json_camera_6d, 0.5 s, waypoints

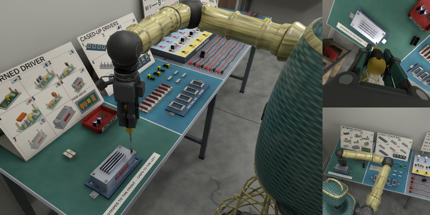R -99 31 776, -2 78 62, 18 -61 77, 31. Base. Camera 726, 3 -78 -62
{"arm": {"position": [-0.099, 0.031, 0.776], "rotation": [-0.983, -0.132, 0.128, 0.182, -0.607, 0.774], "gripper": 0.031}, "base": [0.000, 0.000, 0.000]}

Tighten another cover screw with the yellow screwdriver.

{"arm": {"position": [-0.102, 0.032, 0.777], "rotation": [-0.334, -0.593, 0.732, 0.942, -0.189, 0.277], "gripper": 0.025}, "base": [0.000, 0.000, 0.000]}
